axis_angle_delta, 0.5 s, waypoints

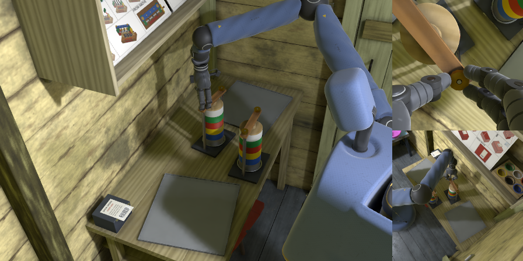R 818 -131 288, 0 0 -100, -86 51 0, 16, tips 0 -21 176, 15 17 178, -15 19 178. Base. Camera -272 932 1432, 56 -52 -65, -71 -70 -5

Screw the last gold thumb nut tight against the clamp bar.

position: 0.0 -0.1 2.7; rotation: -0.46 -0.23 -0.86 0.7; gripper: 3.1; thumb: 0.0 -0.7 0.0; index: 0.0 0.9 0.0; middle: 0.0 0.9 0.0
base: 0.0 0.0 0.0
